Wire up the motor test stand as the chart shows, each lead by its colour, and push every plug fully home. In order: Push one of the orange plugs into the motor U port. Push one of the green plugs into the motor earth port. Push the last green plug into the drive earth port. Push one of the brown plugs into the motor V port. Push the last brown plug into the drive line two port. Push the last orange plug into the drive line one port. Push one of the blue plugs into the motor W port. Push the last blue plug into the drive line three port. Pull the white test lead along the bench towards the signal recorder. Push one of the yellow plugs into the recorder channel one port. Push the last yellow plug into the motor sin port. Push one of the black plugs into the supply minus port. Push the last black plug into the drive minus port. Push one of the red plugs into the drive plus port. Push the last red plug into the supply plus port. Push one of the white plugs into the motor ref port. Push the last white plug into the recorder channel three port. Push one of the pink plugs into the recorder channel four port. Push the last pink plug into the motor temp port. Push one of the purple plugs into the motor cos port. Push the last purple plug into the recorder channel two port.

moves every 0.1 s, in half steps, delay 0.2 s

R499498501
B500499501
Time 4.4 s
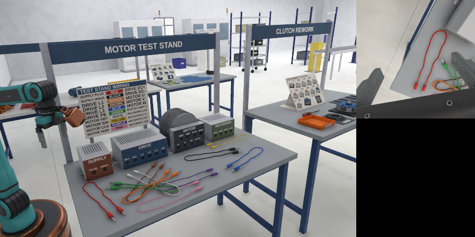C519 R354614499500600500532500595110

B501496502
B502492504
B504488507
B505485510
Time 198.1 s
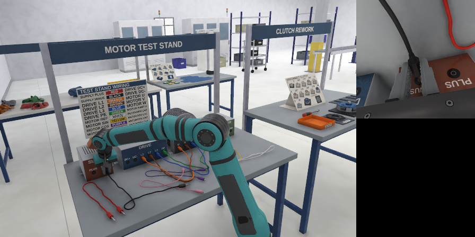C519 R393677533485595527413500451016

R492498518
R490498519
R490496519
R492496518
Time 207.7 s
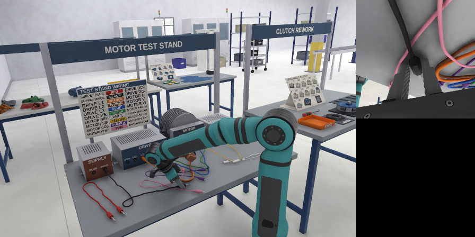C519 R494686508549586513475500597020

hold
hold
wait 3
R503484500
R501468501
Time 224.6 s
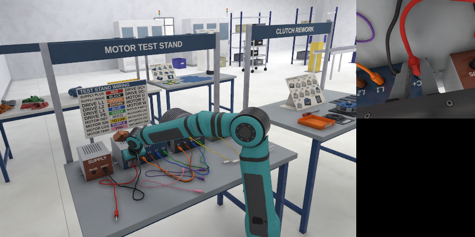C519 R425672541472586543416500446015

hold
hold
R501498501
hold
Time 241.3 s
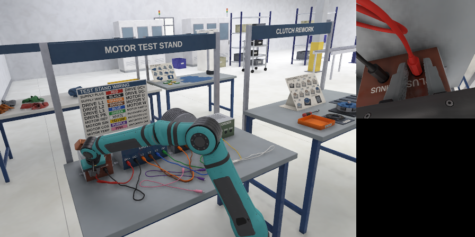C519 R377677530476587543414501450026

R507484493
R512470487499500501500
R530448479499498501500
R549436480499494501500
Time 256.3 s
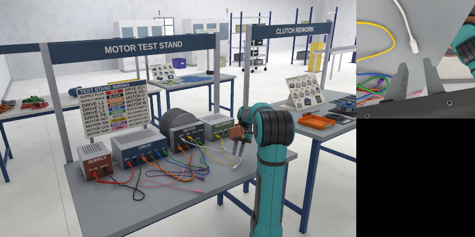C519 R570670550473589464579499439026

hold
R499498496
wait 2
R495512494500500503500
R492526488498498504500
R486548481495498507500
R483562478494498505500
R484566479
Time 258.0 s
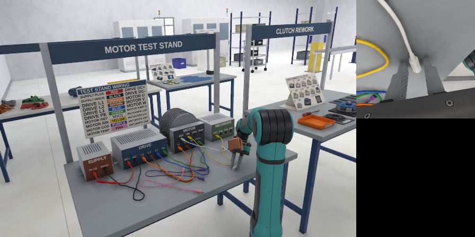C519 R567686546470587460580500440026

hold
hold
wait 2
R500484500
R500466500500502500500
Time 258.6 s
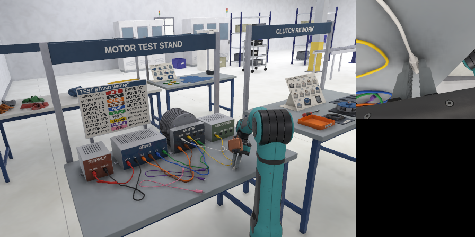C519 R567686546470587460580500440012

R500440508500510500500
R502420520500522500500
R503408540501540499500
R505410560500554500500
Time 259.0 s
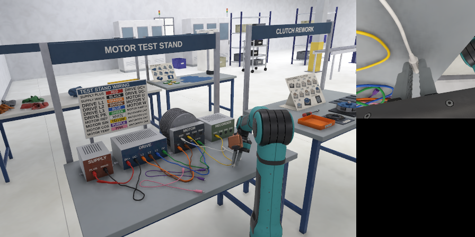C519 R567680547469587461578500437012

R509430583500566500500
R513452601501570501500
R516474614501574501500
R517486621503574500500
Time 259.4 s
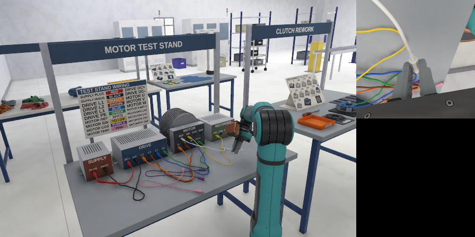C519 R568667557459587472556499417012

R517494624503576500500
R518496626503574500500
R519498627503576500500
R521498626503574500500
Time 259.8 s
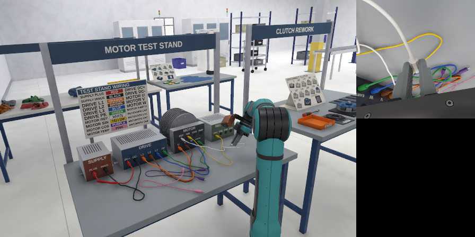C519 R570665575452587488522499403012

R521498629503576500500
R519498627503574500500
R521498629504576499500
R521500626504574499500
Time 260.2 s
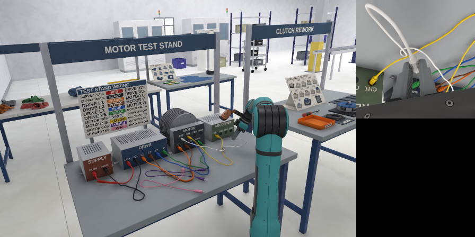C519 R574665598452587511475499403012

R522502625504576499500
R521508623504574499500
R519522617503570500500
R511536608503562500500
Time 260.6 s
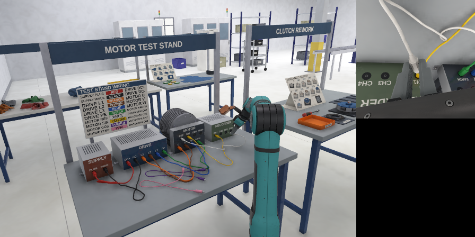C519 R578665619461587530438499422012

R500548591503544500500
R487550573504528499500
R484540551
R484528533
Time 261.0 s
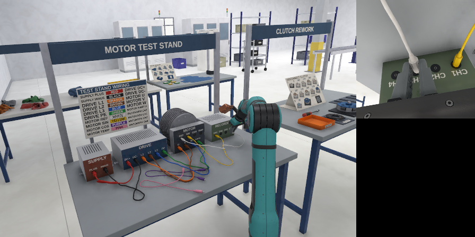C519 R580671636473587541416499446012

R491512516501502499500
hold
R497500500
hold
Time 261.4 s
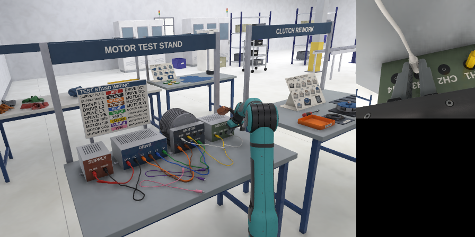C519 R578676642475587543414501449012

hold
hold
R499498499500500500505
R496498501
R494498505
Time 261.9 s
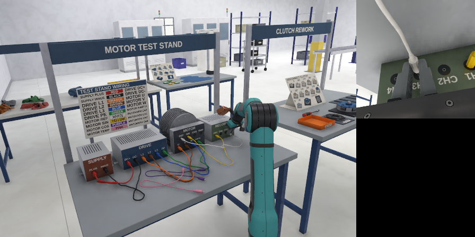C519 R578676642475587543414501449012

R492498509
R491498511
R491498511
R491496511
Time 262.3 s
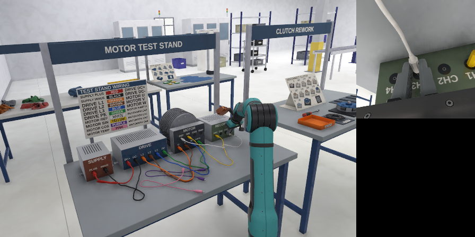C519 R577676643475587543414500449012

R491498514
R491498514
R491498514
R489498515501502501500
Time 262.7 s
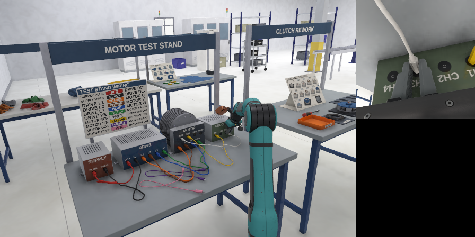C519 R576676646475587543414500449012

R488498516
R489498515
hold
hold
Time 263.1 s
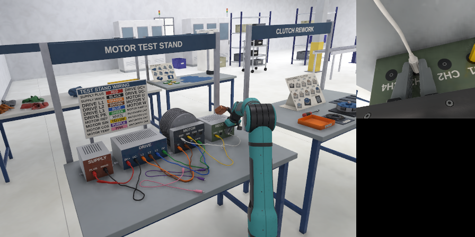C519 R575676647475587542414500450012

hold
R496498504503500500490
R499498499500500500500
R500498497
R500498497500500500511
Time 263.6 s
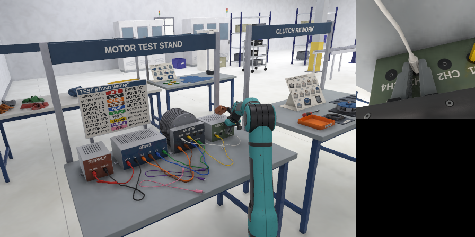C519 R575676647476588541414500450012

hold
hold
hold
hold
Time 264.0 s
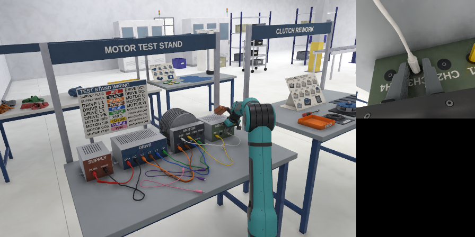C519 R574676647476588541414500450023

hold
hold
hold
hold
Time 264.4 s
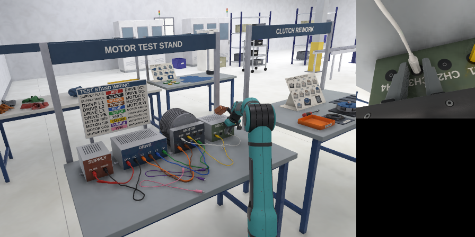C519 R575676647476588541414500450023

R502484490
R504470483500500500503
R506448465500506500500
R502438445500514500500
R485440417500528500500
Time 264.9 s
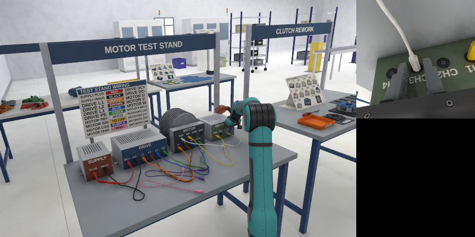C519 R575674646476588541413500450026

R467456393499542499500
R449474374497554500500
R438486365496562498500
R436494359496566498500
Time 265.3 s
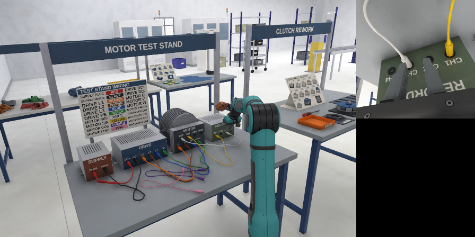C519 R573666632483588544406500465026

R436496359496566498500
R436498356497566500500
R435498357497566500500
R433498356496568501500
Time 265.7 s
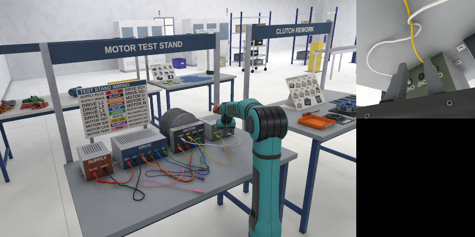C519 R562665610500589545400500501026

R435498357496568501500
R436498356496568501500
R435498355496568501500
R435498355497568503500
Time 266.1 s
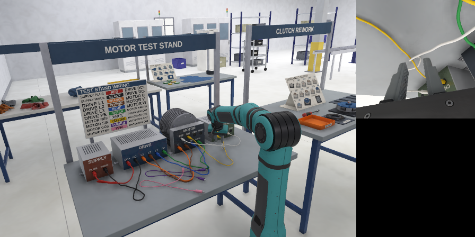C519 R551665587516590541408499538026

R433498353496568504500
R435498352496568504500
R433498353494566502500
R433500353494566502500
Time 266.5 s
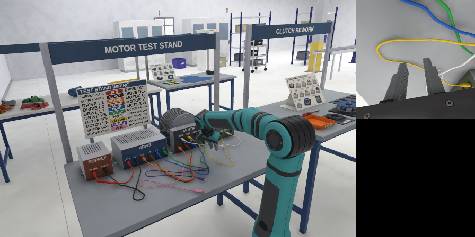C519 R540665563529591531429498570026

R432500352494566505500
R432498352494568505500
R431498350494568505500
R429500351494568505500
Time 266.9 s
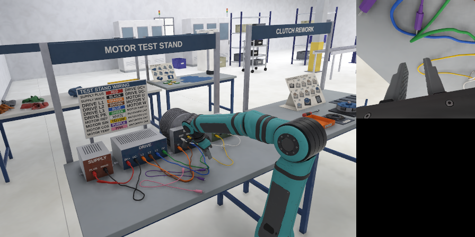C519 R530665539536592518459498591026

R429502351496568504500
R433510356497566505500
R437520366497562505500
R448528391496552504500
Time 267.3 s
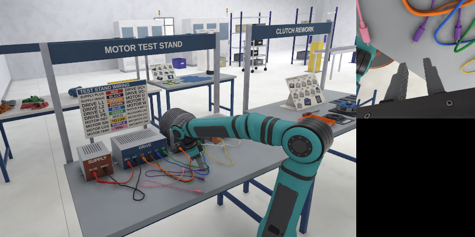C519 R518666516538593503497498600026

R461528420496540504500
R477520453496524504500
R487510477
hold
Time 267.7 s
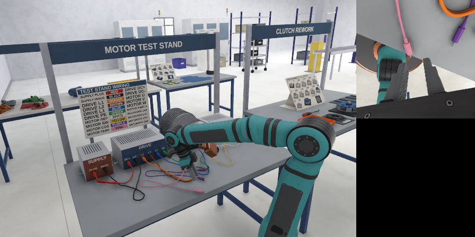C519 R511669500536593494523497597026

hold
hold
hold
R501498499
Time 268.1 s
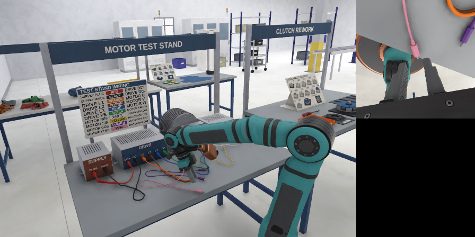C519 R509671497534594491528499596026

hold
R503498500
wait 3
R507512496498500494500
R514526495496500490500
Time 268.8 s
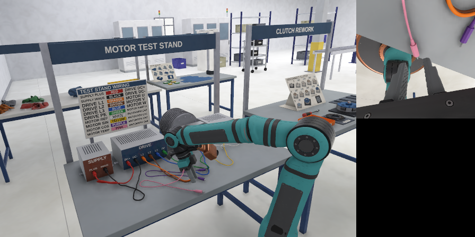C519 R509671498534594491528499596026

R520548493493498483500
R523560493494498478500
R520562493494498478500
R516554494495498483500
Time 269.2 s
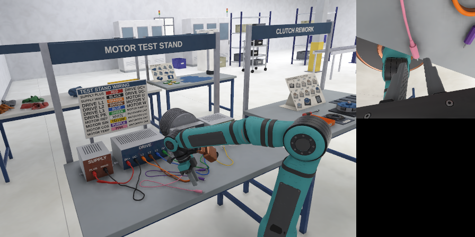C519 R511676497540591488527500596026

R512538495
R507524496499500496500
hold
R501504499
